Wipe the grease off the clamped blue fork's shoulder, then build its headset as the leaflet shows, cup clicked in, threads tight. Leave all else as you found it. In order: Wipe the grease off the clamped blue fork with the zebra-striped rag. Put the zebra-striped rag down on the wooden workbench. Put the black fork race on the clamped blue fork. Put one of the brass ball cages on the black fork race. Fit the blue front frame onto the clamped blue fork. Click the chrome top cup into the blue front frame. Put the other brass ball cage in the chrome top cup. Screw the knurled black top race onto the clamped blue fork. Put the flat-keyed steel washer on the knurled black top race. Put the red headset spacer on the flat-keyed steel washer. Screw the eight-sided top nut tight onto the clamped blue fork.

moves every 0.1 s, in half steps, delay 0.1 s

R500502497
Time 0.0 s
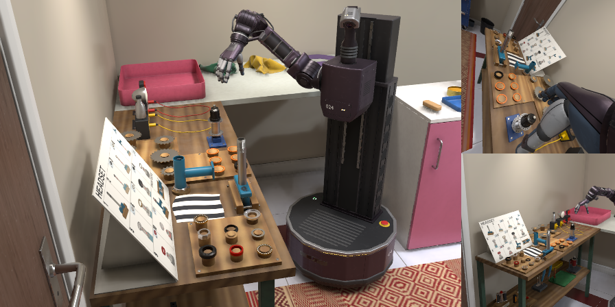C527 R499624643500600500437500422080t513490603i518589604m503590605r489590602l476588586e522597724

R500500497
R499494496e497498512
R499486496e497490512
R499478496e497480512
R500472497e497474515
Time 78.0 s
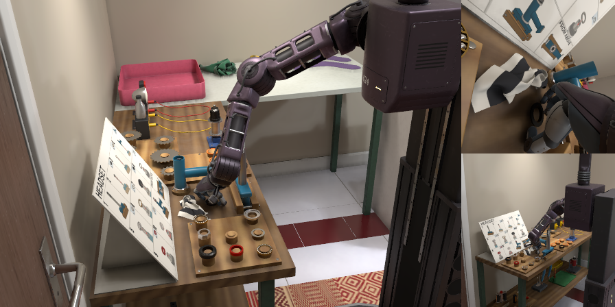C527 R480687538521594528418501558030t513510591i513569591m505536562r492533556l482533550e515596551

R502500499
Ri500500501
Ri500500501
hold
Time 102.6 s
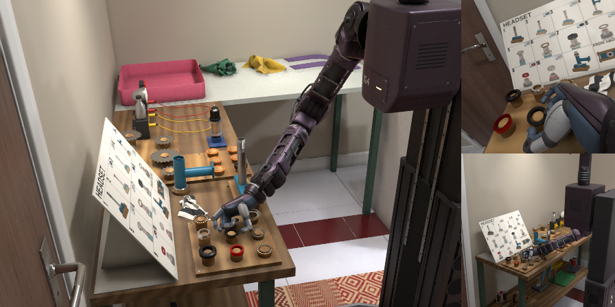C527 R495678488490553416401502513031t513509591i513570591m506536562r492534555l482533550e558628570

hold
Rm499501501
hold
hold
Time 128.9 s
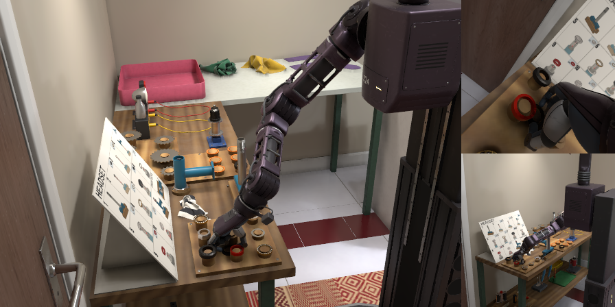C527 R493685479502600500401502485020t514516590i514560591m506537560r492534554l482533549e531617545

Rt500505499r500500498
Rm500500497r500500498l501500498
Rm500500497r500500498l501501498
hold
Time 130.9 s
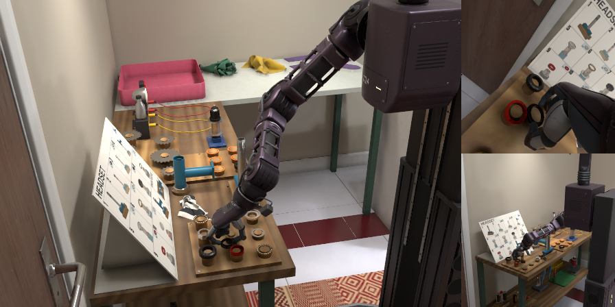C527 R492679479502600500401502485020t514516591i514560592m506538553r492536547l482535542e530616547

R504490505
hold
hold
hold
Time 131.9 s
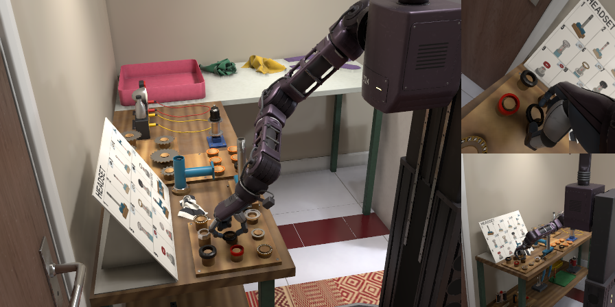C527 R494677484502600500401502485020t514516591i514560592m506538553r492536547l482535542e530615552

R508514519e502496519
hold
R501506502
hold
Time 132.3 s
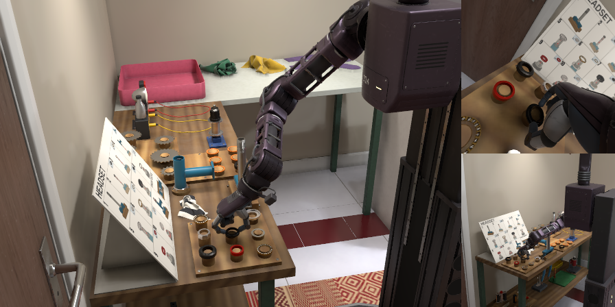C527 R495678489502600500401502485020t514516591i514560592m506538553r492536547l482535542e531615557

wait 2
R502504499
R502506499
R502508499
R502508499
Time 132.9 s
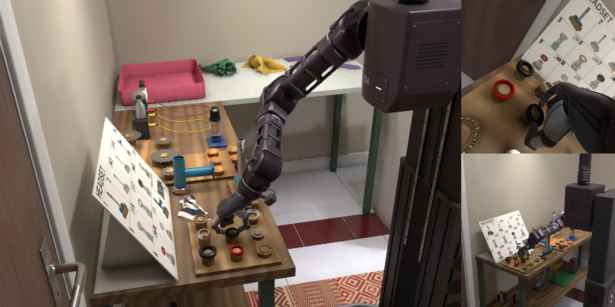C527 R495679489502600500401502486020t514516591i514560592m506538553r492536547l482535542e531615557

R502510499
R502510499
R502502499
hold
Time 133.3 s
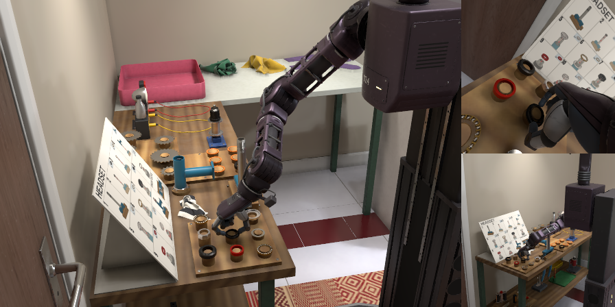C527 R495679489501600500401501485020t514516591i514560592m506538553r492536547l482535542e531615556

hold
hold
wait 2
Ri500495498
Rt500502499i500498499
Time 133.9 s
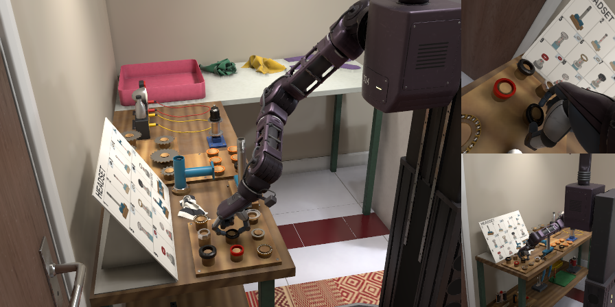C527 R495679489502600500401502485020t513516591i514560592m506538553r492536547l482535542e531616556

Rt500499500i500501500
Rt500497500i500503500
Rt499495500i500505500
Rt498494500i499508500m500499503r500500502l500499503
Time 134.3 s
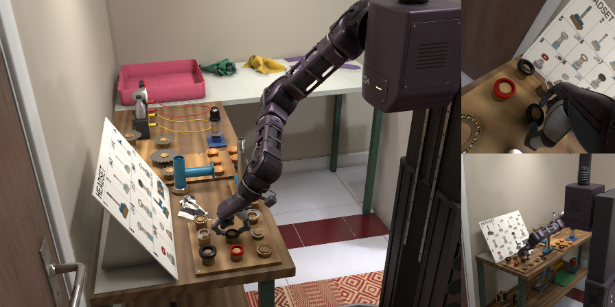C527 R495679489502600500401502485021t513516591i514561592m506538553r492536547l482535542e531616556

Rt499496500i499506500m500500505r500499503
Ri499503500m500500505r500499506l501498505
R500500497t501499500i500502500m500500505r500499505l500499502
R500494497i500501500m500499504r500500503l501498503
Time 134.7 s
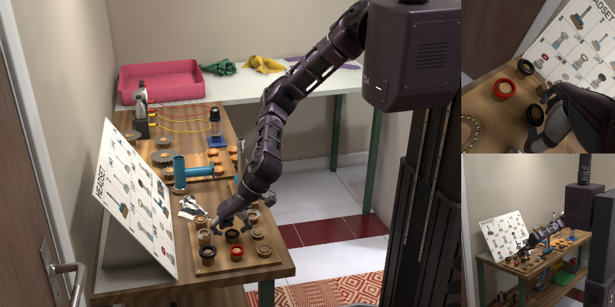C527 R495680489502600500401502485031t512510591i513569592m506537557r492535550l482534546e531616556

R502488499m500499504r500500502
R502488499r500500502
Rl500500501
hold
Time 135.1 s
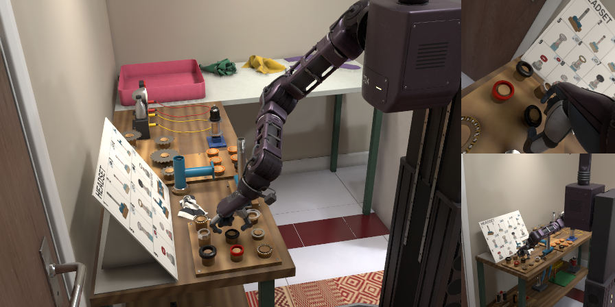C527 R495678489502600500401502486031t513509591i513570592m506536562r492534554l482532548e531615557

hold
R503500500496504501500l500501501
R502498503488510502500
R503494508481518502500
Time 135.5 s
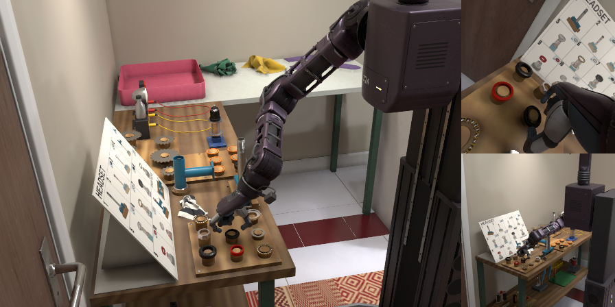C527 R495677489501600498401501487031t513509591i513570592m506536563r492534555l482533550e531615557

R505490509477522503500r500499500
R505490509474524503500
R505490509473524504500
R506492511473524504500
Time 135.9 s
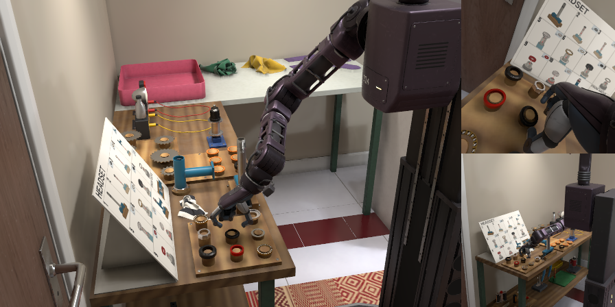C527 R496675490499599485400499499031t513509591i513570592m506536563r492534555l482533550e535617562

R506492511473526504500
R505490509474526503500
R505490509474526503500e522506521
R505492509474524503500
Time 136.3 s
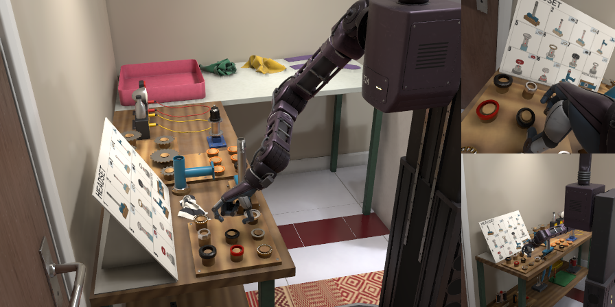C527 R496673492493595468401499516031t513509591i513570592m506536563r492533555l482533550e540619567

R506494508476522502500
R505496506481516502500
R502496503487512503500
R501500502491508502500
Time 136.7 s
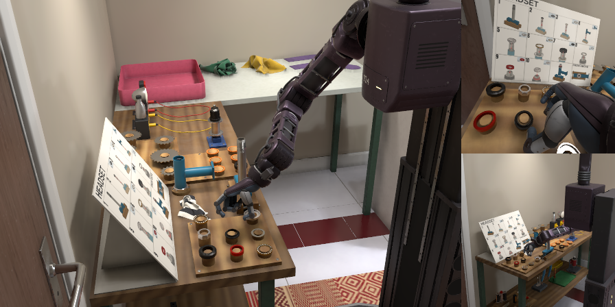C527 R497671493487588455405501530031t513509591i513570592m506536563r492533555l482533550e544621570

R502500499
hold
hold
hold
R497520487
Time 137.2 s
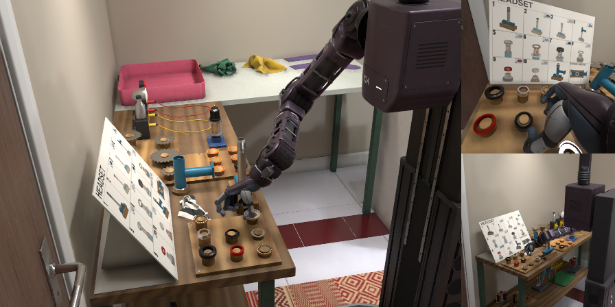C527 R497671494484586452406502534031t513509591i513570592m506536563r492533555l482533550e546621570

R493538475
R492548468
R495544471
R498530481
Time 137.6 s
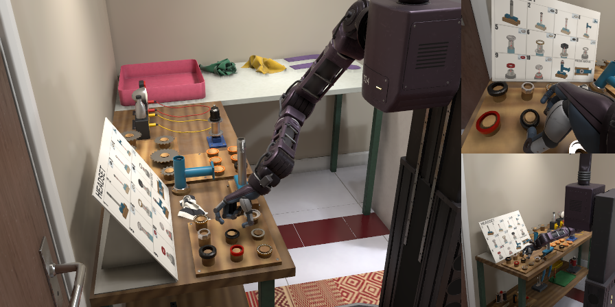C527 R496676490485586452406502534031t513509591i513570592m506536563r492533555l482533550e546624566

hold
hold
hold
hold
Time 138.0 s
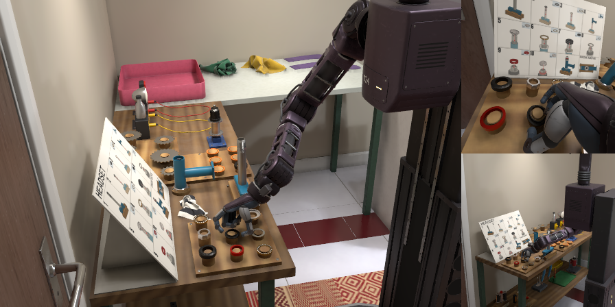C527 R495680488485586452406502534031t513509591i513570592m506536563r492533555l482533550e547625563

hold
R500500500
R498500501t500503500i500494500
Rt501511499i501488500
Ri501488500
Rt502509500i501495500
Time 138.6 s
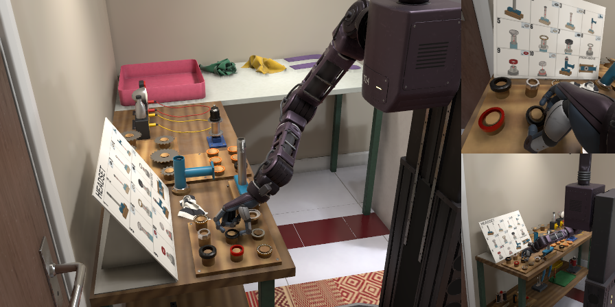C527 R495679488485586452406502534021t513515591i514561592m506536563r492533555l482533550e546625563

Rt500501500i500499499
Rt500500499i501496498m500500498r500500499l500500499
Rt499501498i501494497m500500497r500500497l501500498
Ri501495498
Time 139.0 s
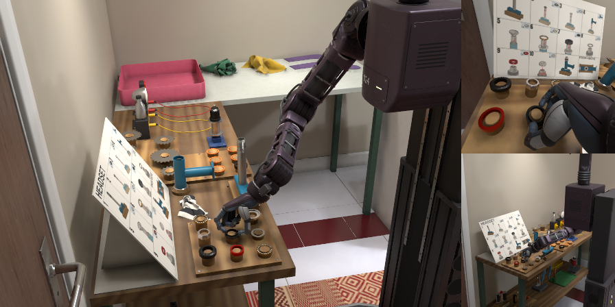C527 R495679488485586452406502534020t514515591i514560591m506536562r492533555l482533549e546625563

Rt500505499i501493499m500500497l501500498
Rm500500497r500500498l500500498
Rr500500498
Rt500505498m500500497r500500498l500500498
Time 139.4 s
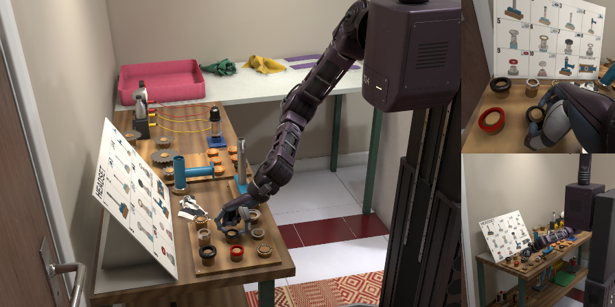C527 R495679488485586452406502534020t514516591i514560592m506536558r492533552l482533547e546625563

R502492499e489492506
R502470499m500500497r500500498l500501498
R502446509
R505428529
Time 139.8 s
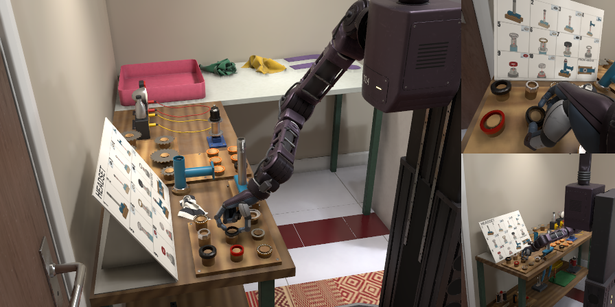C527 R495676488484586452406502534020t514516591i514560593m506537555r492533550l482534545e545624564

R508418552i501493497m500501499r500501499l500501498
R511412568e495454581
R514408576e495444586
R514406578501500502500e499436588
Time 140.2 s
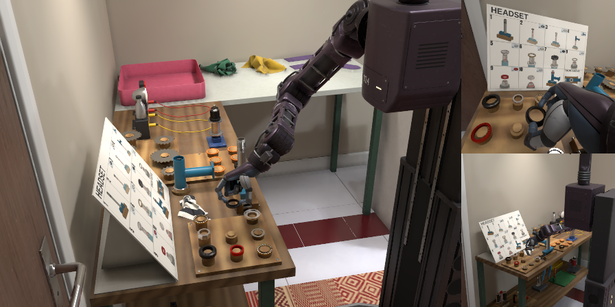C527 R497659499484586452406502534020t514516591i514560592m506537553r492534548l482535543e544618575

R514406578r500501499
R514406578
R515412586
R516424594
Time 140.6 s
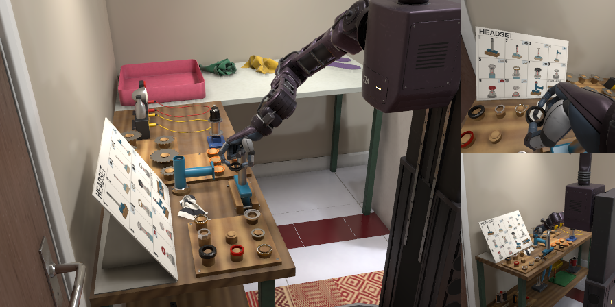C527 R499641515484587453406501534020t514516591i514560592m506537553r492535547l482535543e545606591

R519448600r499501499
R520472605501500502500
R517498592
R511516565
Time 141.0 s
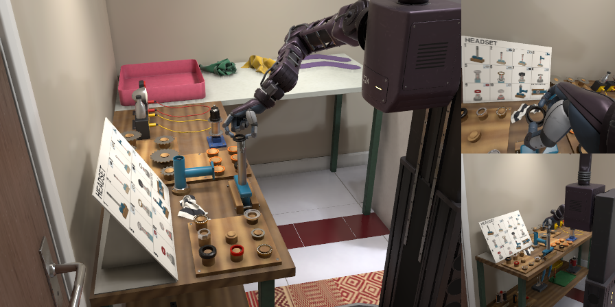C527 R502632534483587453406500534020t514516591i514560592m506537553r491536547l482535543e553586608

R506522533
R502516512
hold
hold
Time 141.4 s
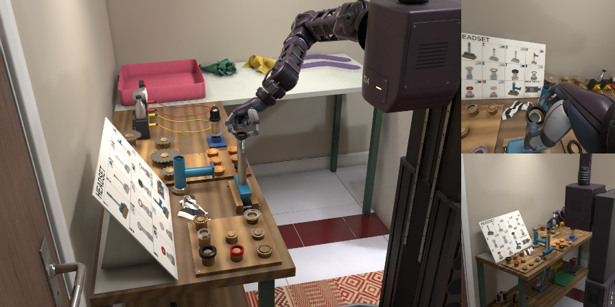C527 R503634541483587453406500534020t514516591i514560592m506537553r491536547l482535543e559578613

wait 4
R499502496
hold
hold
R499502498
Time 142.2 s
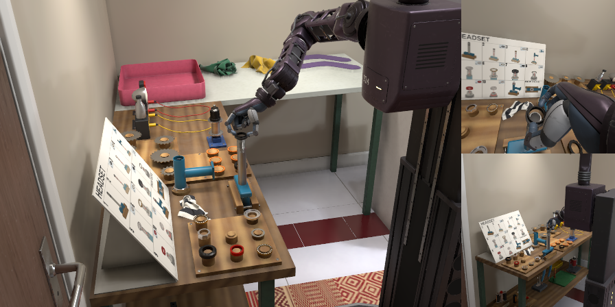C527 R503635541483587453406500534020t514516591i514560592m506537553r491536547l482535543e559578613

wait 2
R500504497
R502508499
R503510498
R502510499
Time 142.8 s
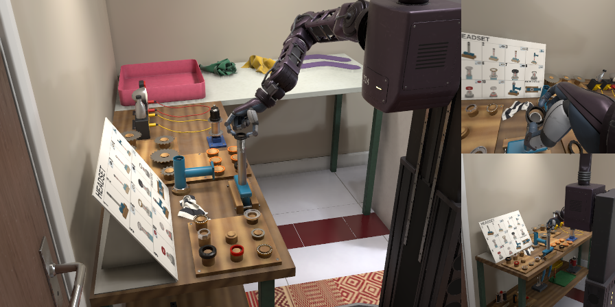C527 R503635541483587453406500534020t514516591i514560592m506537553r491536547l482535543e559579613

R500508497
R499508498
R500506497
R502506499
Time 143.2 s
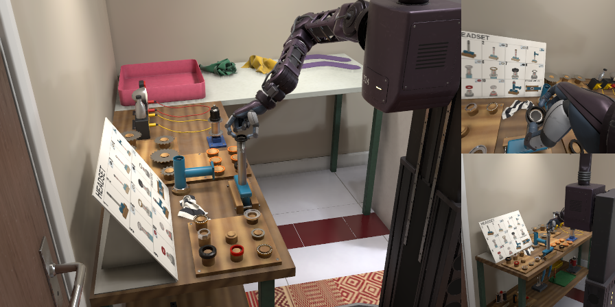C527 R503637541483587453406500534020t514516591i514560592m506537553r491536547l482535543e559580612

R502506499
R500508497
R500510497
R500512497
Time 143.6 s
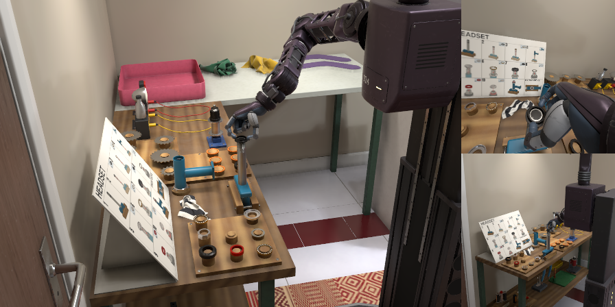C527 R503638541483587453406500534020t514516591i514560592m506537553r491536547l482535543e559580612

R502512499
R500512497
R500510497
hold
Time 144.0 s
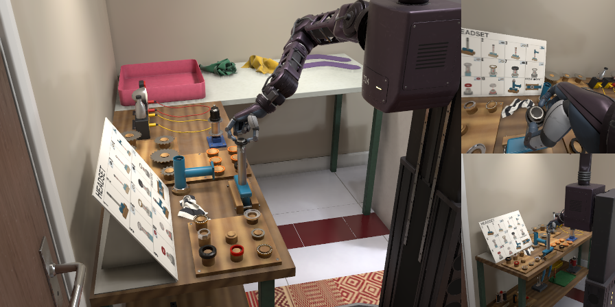C527 R503639541483587453406500534020t514516591i514560592m506537553r491536547l482535543e559581612

hold
hold
R502522499
R502544499e497516492
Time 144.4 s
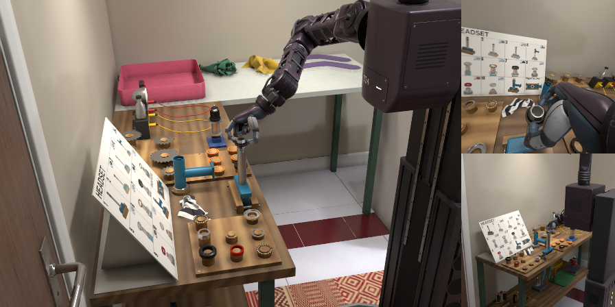C527 R503640541483587453406500534020t514516591i514560592m506537553r491536547l482535543e559582612

R500564497
R499570498
R500576500
R502576499
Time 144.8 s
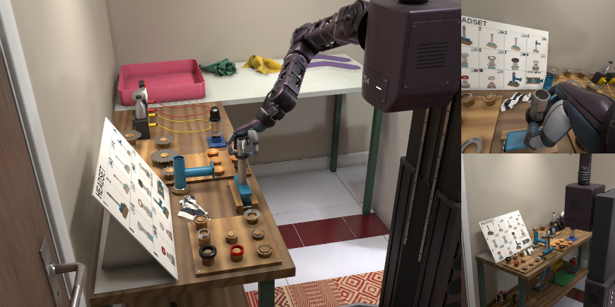C527 R503652541483587453406500534020t514516591i514560592m506537553r491536547l482535543e558587610

R500574497
R500572497
R502562499
R502552499
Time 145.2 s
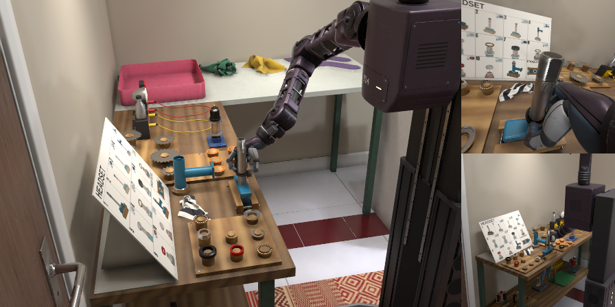C527 R503666541483587453406500534020t514516591i514560592m506537553r491536547l482535543e560596606

R502536499
R500524497
hold
R499506498
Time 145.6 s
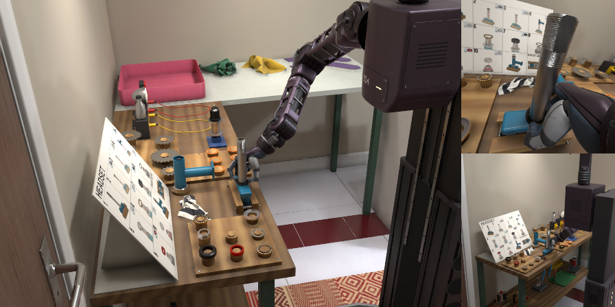C527 R503672541483587453406500534020t514516591i514560592m506537553r491536547l482535543e561600604

hold
hold
R502502499
Rt499502499i500496499e494492502
Rt499500500i500499500
